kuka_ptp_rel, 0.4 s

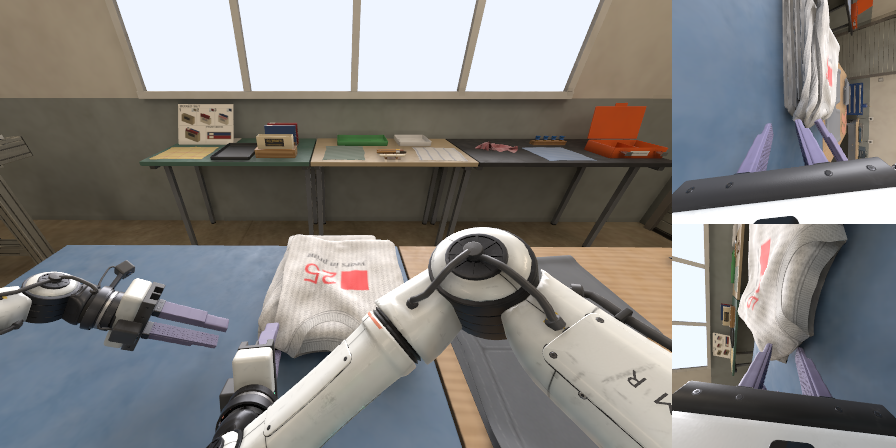R joints 90 -15 -120 101 -151 93 36, 464 120 63, 87 9 -48, -47 -5 -88, 43. L joints 89 68 -114 88 -25 51 -7, 486 237 62, 16 -81 -56, 11 -55 83, 42. Torso joints 323. Base. Head 0 31. Camera 160 0 515, 85 0 -52, 0 -100 0

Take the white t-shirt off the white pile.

R: PTP_REL {A1 1.30, A2 -0.09, A3 2.02, A4 -2.29, A5 1.91, A6 -0.46, A7 -2.15}
R: GRIP(40.4)
